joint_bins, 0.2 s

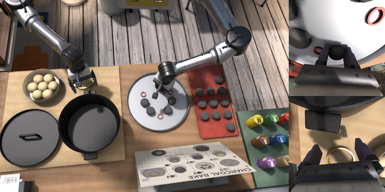R joints 95 66 -106 117 -107 58 -146, 510 -304 88, 39 16 -91, 39 -92 0, 94. L joints 91 26 -109 104 87 -72 37, 487 80 24, 0 0 -100, -64 -77 0, 42. Torso joints 425. Base. Camera 951 -84 1075, -37 6 -93, 2 100 6

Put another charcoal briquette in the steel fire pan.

128 128 128 128 128 128 128 255 127 127 128 127 127 129 128 89 128 128 128 128
